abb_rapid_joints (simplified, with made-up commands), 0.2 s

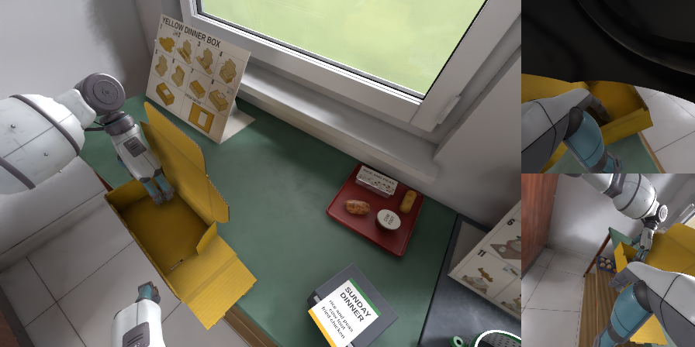R joints 104 19 -92 120 40 -67 55, 534 215 814, 3 3 -100, 62 78 4, 119, tips 22 -14 152, 30 130 154, 6 130 155. L joints 93 46 -51 56 95 -97 -97, 805 468 798, 3 11 -99, 21 97 11, 76, tips 21 -9 153, 30 -106 155, 6 -106 155. Torso joints 370. Base. Camera 551 49 1347, 61 23 -76, 42 -91 6
T_ROB_R: MoveAbsJ [103.9,19.2,-91.9,120.1,40.1,-67.4,55.2], v10, fine, tool0;
T_ROB_R: g_MoveTo 119.0;
T_ROB_R: Set_thumb [21.5,-14.0,151.8];
T_ROB_R: Set_index [30.3,129.5,153.6];
T_ROB_R: Set_middle [5.8,130.2,154.5];
T_ROB_L: MoveAbsJ [93.1,46.4,-51.0,56.2,94.8,-97.3,-97.1], v10, fine, tool0;
T_ROB_L: g_MoveTo 76.4;
T_ROB_L: Set_thumb [20.9,-9.2,153.2];
T_ROB_L: Set_index [29.6,-105.7,154.7];
T_ROB_L: Set_middle [5.7,-106.4,154.7];
Set_torso [370.0];
Set_base [0.0,0.0,0.0];

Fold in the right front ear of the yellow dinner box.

T_ROB_R: MoveAbsJ [104.2,21.2,-91.5,119.2,41.7,-65.4,52.8], v150, fine, tool0;
T_ROB_R: Set_thumb [21.6,-14.2,151.5];
T_ROB_R: Set_index [30.2,128.9,153.8];
T_ROB_R: Set_middle [6.6,130.1,154.6];
T_ROB_L: MoveAbsJ [92.9,46.4,-51.5,56.6,93.8,-96.6,-97.1], v20, fine, tool0;
T_ROB_L: g_MoveTo 76.9;
T_ROB_L: Set_thumb [21.0,-9.4,153.3];
T_ROB_L: Set_index [30.0,-106.0,154.3];
T_ROB_L: Set_middle [5.7,-106.4,155.0];
